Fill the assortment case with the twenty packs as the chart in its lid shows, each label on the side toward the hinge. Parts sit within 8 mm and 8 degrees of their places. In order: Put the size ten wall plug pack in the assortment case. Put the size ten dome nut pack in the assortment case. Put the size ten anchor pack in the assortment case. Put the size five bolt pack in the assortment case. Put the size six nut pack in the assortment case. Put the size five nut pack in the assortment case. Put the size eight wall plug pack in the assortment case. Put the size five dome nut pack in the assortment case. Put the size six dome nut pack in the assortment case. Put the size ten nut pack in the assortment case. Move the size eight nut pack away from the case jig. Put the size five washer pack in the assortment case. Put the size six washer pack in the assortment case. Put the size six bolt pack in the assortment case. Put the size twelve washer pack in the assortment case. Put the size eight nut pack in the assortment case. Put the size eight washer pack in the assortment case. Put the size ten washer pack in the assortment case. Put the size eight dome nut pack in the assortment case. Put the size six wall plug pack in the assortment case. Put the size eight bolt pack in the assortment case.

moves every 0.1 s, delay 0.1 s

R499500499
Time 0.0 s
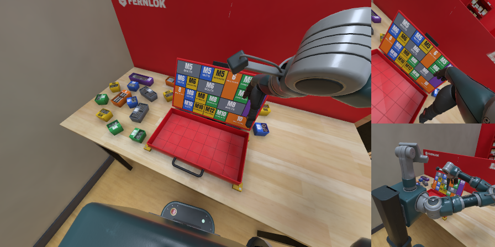C553 R548566315499600500525500597096t515488623i521606624m504606625r487607622l472604602e616540261 E514553

hold
Ri501500500r500489501l500498501
R498499499i502500500m501500500r500458494l502476507
Ri502500500m502500500r502437467l506446496
Rm502500500r503451448l507440468
Rl505463455
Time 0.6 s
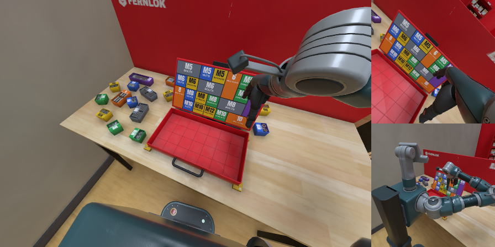C553 R548566315499600500526500597096t515488623i523605624m505606625r489549601l476561605e616540261 E514553

Rl501490466
Rl500500486
Rr500500498l500502495
R499498500r500501496l500501497
R499494500e501495498
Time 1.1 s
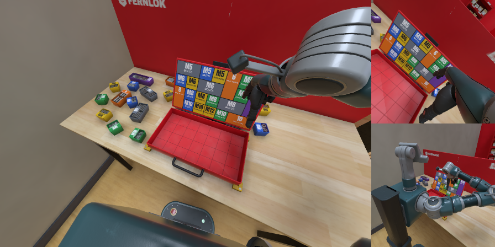C553 R548566315499600500526500597096t515488623i523606624m506606625r490540569l479539561e616540261 E514553

R498488499r500500498e501489498
R498483499r500500499e501485499
R498479499e501481499
R499474499e501477498
R499473499e501477498
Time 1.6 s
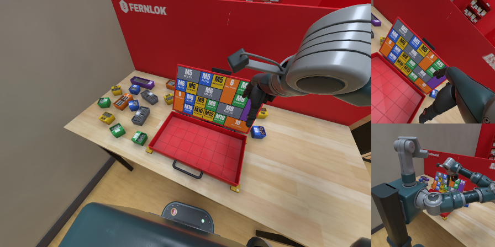C553 R548566315499600500525500597096t515488623i523606624m506606625r490540566l478539560e616541261 E514553

R499475499e501478499
R498478499e501478498
R498478499e501479498
R498479499e501481498
R499481499e501483498
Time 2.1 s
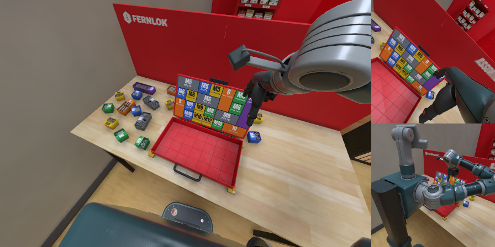C553 R548564315499600500526500597096t515488623i523606624m506606625r490540566l478539560e616540261 E514553

R499482499e501483498
R499482499e501483498
R498482499e501483499
R498479499e501480499
R498476499e501478498
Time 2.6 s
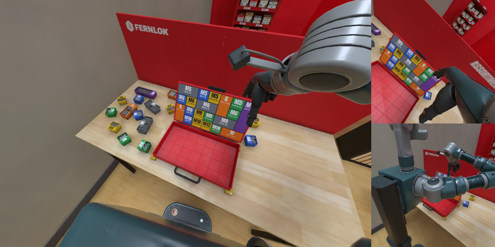C553 R548565315499600500526500597096t515488623i523606624m506606625r490540566l478539560e616540261 E514553

R498479499e501480498
R498480499e501481498
R499480499e501481498
R499478499e501480498
R498479499e501480498
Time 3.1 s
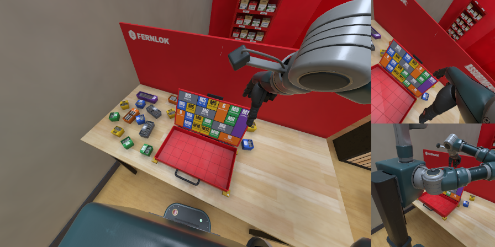C553 R548565315499600500526500597096t515488623i523606624m506606625r490540566l478539560e616540261 E514553

R498482499e501482498
R498486499e502484497
R499492499
hold
hold
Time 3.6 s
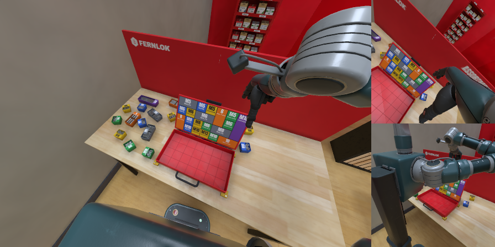C553 R548566315499600500526500597096t515488623i523606624m506606625r490540566l478539560e616539261 E514553

hold
hold
R509504500500497500500t500502501i500495501m500498500
R521511500500492500500t500507501i500489501m500492500
R529514499500482500500t500511501i500487501m500488500
R529514498500472500500t500507501i501495500m500488500
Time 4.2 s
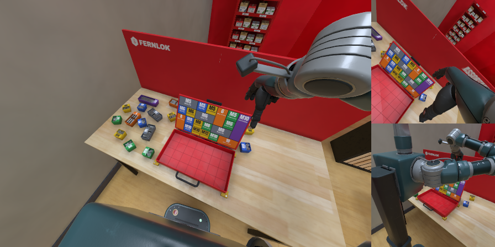C553 R553568316499600500520501598095t515491624i523599625m506603625r490540566l478539560e620542255 E514553

R528514499501468500500t500505500i501497500m500495500
R527514500501467500500t500501500i500501500m501500500e509510450
R528514500500466500500t500509501i500496500m500497500r500500499l501500499e505507461
R528514500500468500500t500502500i500499500m500498500r499500500l501500500
R526513500501478500500t500507500i500497500m500496500r500500499l500500499
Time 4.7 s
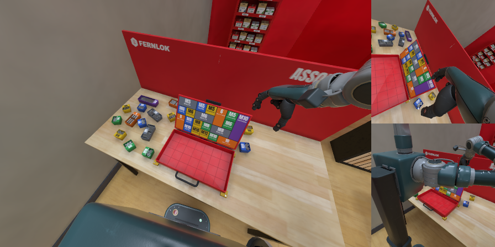C553 R569577316500600499465501594077t515501625i524592626m507593625r490540566l479539560e625551231 E514553

R523511500501490500500t500517499i499492500m500491499r500500497l500500498
R513507499t500498500i500501500m500501500r501500500l501500500
Rr500500501l500500501
hold
hold
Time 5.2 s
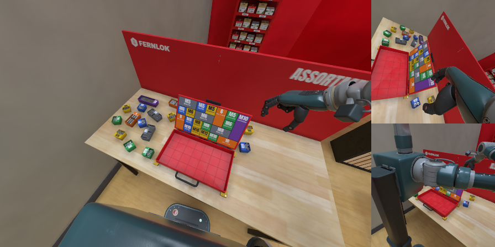C553 R579582316499600500446500584069t515506625i524590626m506590625r491540565l479539559e625553225 E514553

R499499499
hold
B502502502
B509508509
B520518518
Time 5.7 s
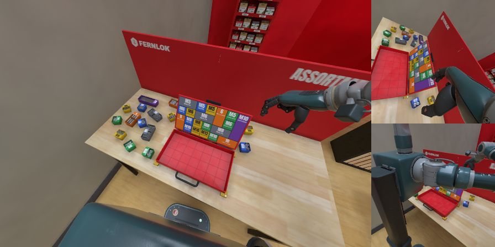C553 R579582316500600500447500585075t515502625i524591626m506592625r490540566l478539560e625553225 E514553

B530528528
B537535536
B542540541
B545543544
B545544544
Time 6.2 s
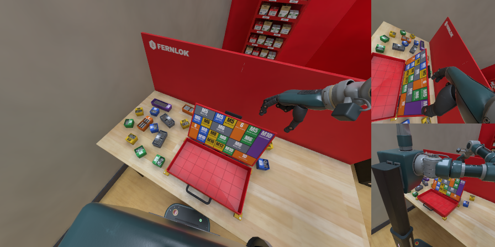C553 R578582316500600500447500584075t515502625i524591626m506592625r490540566l478539560e625553226 E514553

B543542542
B538538537
B532531531
B524523524
B515513514
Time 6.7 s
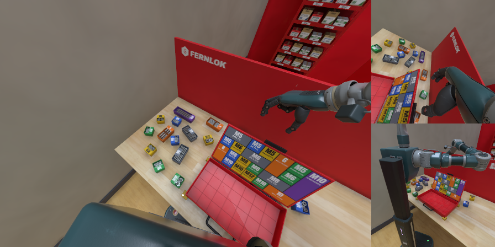C553 R579582315500600500447500585075t515502625i524591626m506592625r490540566l478539560e626553222 E514553

hold
hold
hold
hold
hold
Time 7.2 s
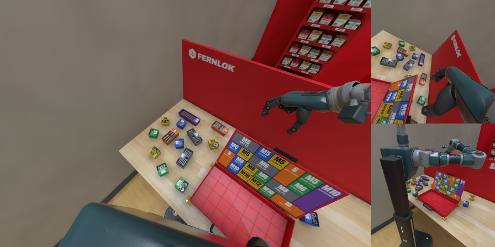C553 R579581315500600500447499585075t515502625i524591626m506592625r490540566l478539560e625553224 E514553

hold
hold
hold
hold
hold
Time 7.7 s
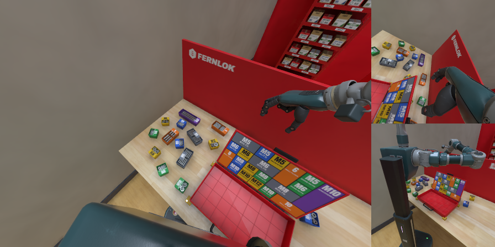C553 R579582316500600500447500585075t515502625i524591626m506592625r490540566l478539560e625553224 E514553

E496500
E476501
E445503
E413505
E394506
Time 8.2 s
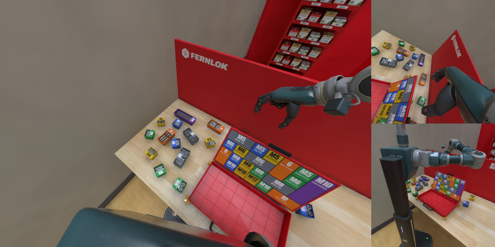C553 R571582322500600500440500580075t515502625i524591626m506592625r490540566l478539560e626553235 E509553

E395506
E416505
E449503
hold
hold
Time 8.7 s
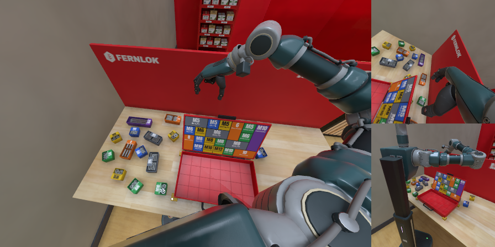C555 R522581345500600500410500543075t515502625i524591626m506592625r490540566l478539560e610552293 E482555

hold
hold
hold
hold
R509505505500497500500
R519511512500493500500
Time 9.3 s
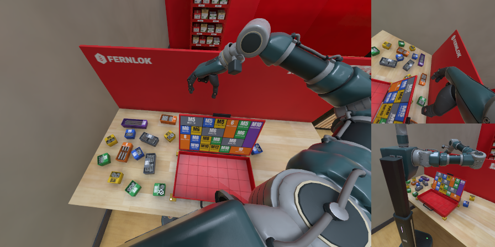C555 R518581346500600500408500539075t515502625i524591626m506592625r490540566l478539560e608552296 E480555

R525515516500482500500
R526515517500472500500
R525515518500467500500
R525515517500466500500
R525515516500465499500
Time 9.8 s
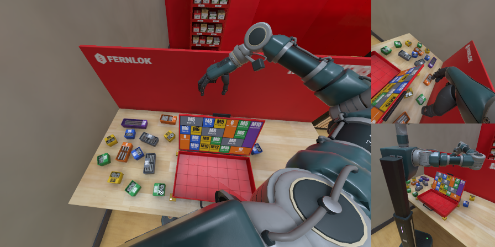C555 R532589355500600499400500498075t515502625i524591626m506592625r490540566l478539560e607555297 E480555

R525515516500467499500
R523514515500478500500
R521512513501490500500
R513506506501497499500
hold
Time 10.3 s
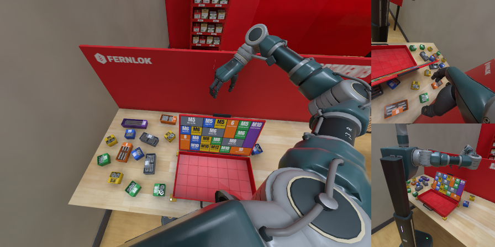C555 R545597363499600500409499459075t515502625i524591626m506592625r490540566l478539560e601558305 E480555

hold
hold
R499500499
hold
R501507498501497499500t500496500i500504500m500504500e500498500
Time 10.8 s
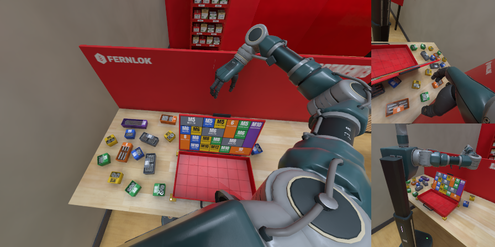C555 R545597363500600500409500459075t515502625i524591626m506592625r490540566l478539560e600558305 E480555

R502519497504492498500
R504533497506485497500
R507546496508480496500
R508553496510477496500
R509554495511476497500
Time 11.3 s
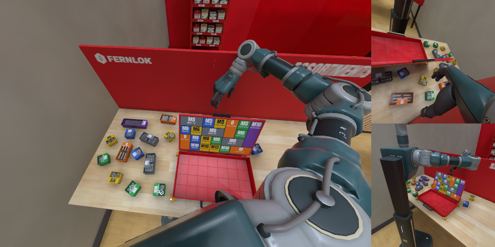C555 R548613363504599510421509439082t515498625i524595626m506595625r490540566l478539560e600560305 E480555

R509554495511476498500
R509554495511476499500e500509498
R509554495510478500500
R509553496508483500500
R508547496505489500500
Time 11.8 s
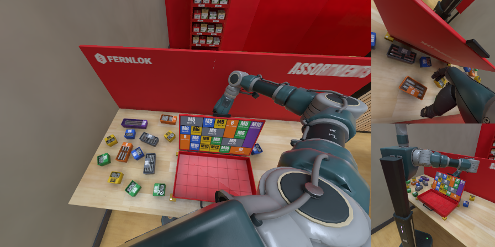C555 R553643362499596529454525415083t515498625i524595626m506595625r490540566l478539560e600566304 E480555

R505536497
R503522497
R501509498
hold
hold
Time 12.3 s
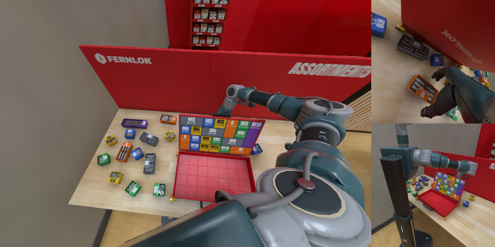C555 R555657362497595532459528413082t515498625i524595626m506595625r490540566l478539560e598572304 E480555

hold
hold
hold
R499498498
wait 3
R499514499t500504500i500495500m500494500
R498528499t500509500i500490500m500489500
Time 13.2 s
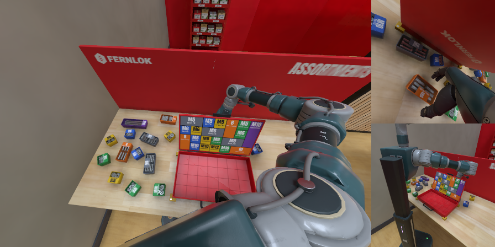C555 R555657362497595532459528413082t515498625i524595626m506595625r490540566l478539560e598572304 E480555

R498531498500499500500t500510500i500489500m500488500
R499524498t500509500i500489500m500488500
R500515498t500509500i500489500m500488500
R500508498t500509500i500488500m500488500
Rt500498500i500499500m500500499
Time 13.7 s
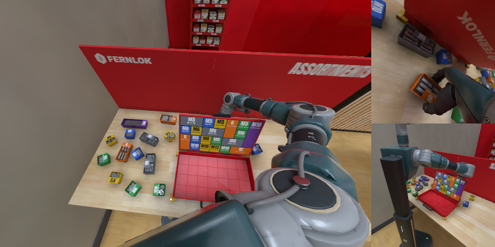C555 R555670361496595532460528413054t515510625i524579626m506578625r490540566l478539560e594578306 E480555

R500501499t500507499i500499499m500499499r500500499l501500499
Rt501516499i499497499m500497499r500500497l501500497
Rt501520498i499493499m500493499
Rt501517498r500500497l501500497
Rt501519498i499489499m500489498r500500497
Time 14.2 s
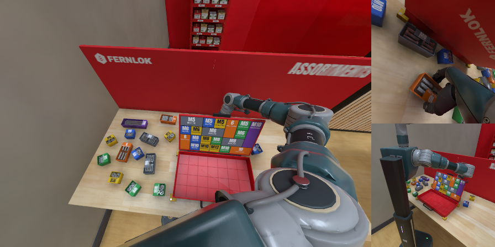C555 R555670362496595532460528413051t515512625i524578625m506577625r490540563l479539557e594578306 E480555

Rl501500498
R499501498r500500497l500500498
Rt501519497l500500498
R500499499
R500487499501500499500r500501498l500501498
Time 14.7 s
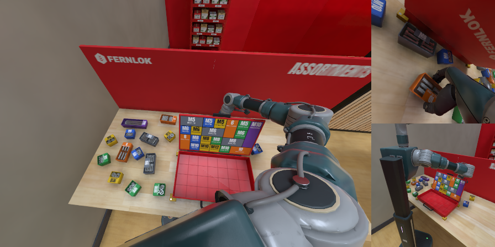C555 R555670362496595532460528413050t515512624i523577626m507576625r490540559l479539554e594578306 E480555

R499471500501501499500e509485497
R497454502e511478497
R496445503501502500500m499489497r499501499l500501499
R494442505501503499500
R493443507501504499500
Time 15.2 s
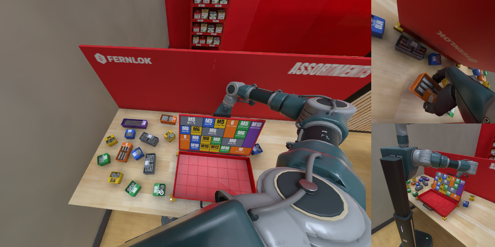C555 R554650363498594534458530414050t515512624i524577626m506576626r490541557l478541552e599570304 E480555

R493443507501505499500r500501499l500501499
R493443506501505499500
R494442502500505500500
R496442498499505501500e502484501
R499444490498504501500e505483497
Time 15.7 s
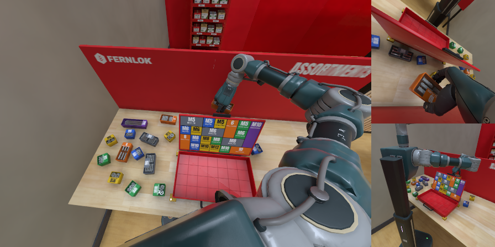C555 R551620366501594534451530418050t515512624i523577626m506576626r490542556l478542551e601563304 E480555

R501446481497503502500
R503450472497503503500
R504456464497503503500
R503464456498503502500
R502472450499503502500
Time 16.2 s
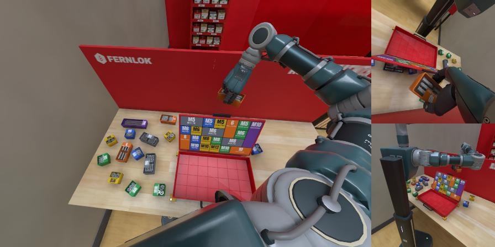C555 R552594353499595530445525420050t515512624i523577626m506576626r490542556l478542551e607555297 E480555

R502483445500504502500
R501495443500504502500
R501509444500504502500
R501522448499505502500
R500533454499505501500e512492454
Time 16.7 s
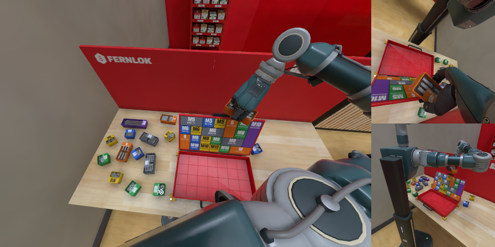C555 R553590325498595531438524425050t515512624i523577626m506576626r490542556l478542551e618550275 E480555

R500541459499505501500
R500545465498504501500
R501548469497504501500
R500550472498504501500
R500551474498503500500
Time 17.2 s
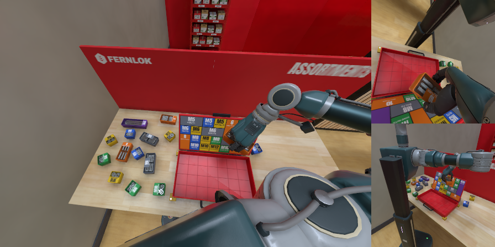C555 R554614306500596528432521430050t515512624i523577626m506576626r490542556l478542551e622545257 E480555

R499551475499503500500
R498551476499504500500e499500508
R498551477499504499500e500505513
R498551478500503499500e498509520
R496552478501503498500e496514527
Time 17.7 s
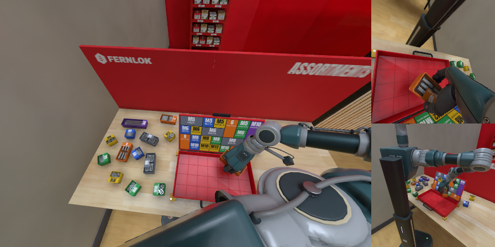C555 R554642294503596526428520434050t515512624i523577626m506576626r490542556l478542551e622544260 E480555

R495550478502504497500
R495540481502503497500
R495528485502502498500
R496515492
R498505496
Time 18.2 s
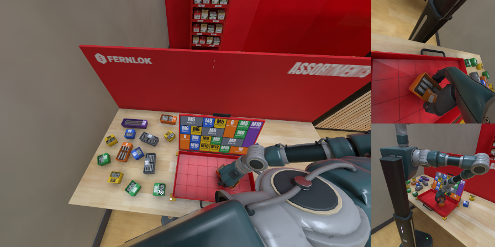C555 R553664284509595529426525438050t515512624i523577626m506576626r490542556l478542551e619552274 E480555

hold
hold
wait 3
R498500500
hold
hold
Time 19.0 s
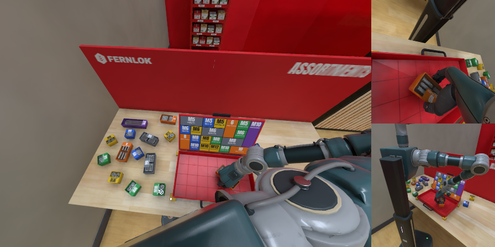C555 R553664284508595529426526438050t515512624i523577626m506576626r490542556l478542551e619553275 E480555

hold
R498507500500499500500
R497513500
R498512500500499500500
R498508499
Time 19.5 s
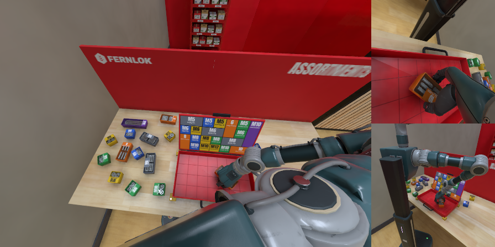C555 R552668285508595529426525437049t515512624i523577626m506576626r490542556l478542551e618555277 E480555

R499504498
R499501498
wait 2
R499499499t500509499i500495499m500494498
Rt501500500i500499500m500499500
R498498499t500499500i500501500m500501500
R498498499t500499500i500502500m500502500
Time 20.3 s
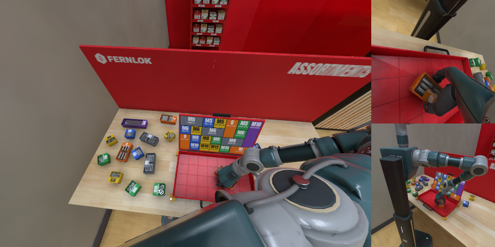C555 R552669285508595529426525437051t515511624i524578626m506577625r490542556l478542551e617556279 E480555

R499497499t500499500i500502500m500502500
R499494499t500498500i500503500m500503500
R499487499499500501500t500492500i500509500m500510500r500500503l500499503
R499480499497500501500t499491500i500511500m500512500r500499504
R500478501491501502500t499494500r500497505l501498506
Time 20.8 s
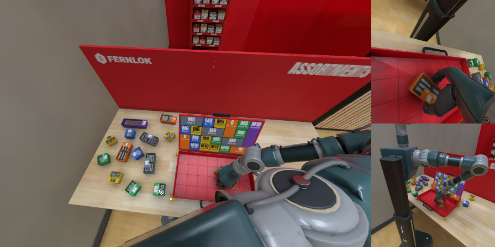C555 R552666285507596529426524437061t516507624i524583626m506582626r490542557l478542551e618554277 E480555

R500481502484503503500t500499500r500499505l500499503
R500489503482503504500t500501500r500500504l500500503
R500500503484502504500r500501503l500500502
R499505503490501503500r500500502
R499503501496500501500r500500502
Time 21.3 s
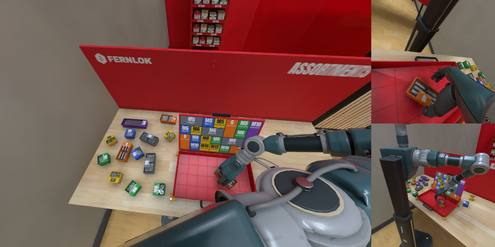C555 R553659285502600504423504436074t515502624i524591626m506591626r490541564l478540557e618553275 E480555

Rl501500501
Rr500500501
hold
Rl500499501
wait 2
R500500498
